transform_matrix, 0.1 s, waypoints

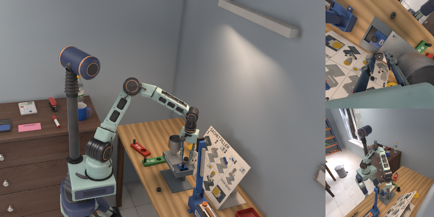R 521 -18 962, 0 0 -100, -80 60 0, 34. Base. Camera -209 -1370 2099, 33 81 -48, 94 -33 9
matrix: -0.596 -0.803 0.003 0.521 -0.803 0.596 -0.004 -0.018 0.002 -0.005 -1.000 0.962; gripper: 0.034
base: 0.000 0.000 0.000

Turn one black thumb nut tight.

matrix: -0.063 -0.998 0.008 0.522 -0.998 0.063 -0.003 -0.017 0.003 -0.008 -1.000 0.962; gripper: 0.033
base: 0.000 0.001 0.000
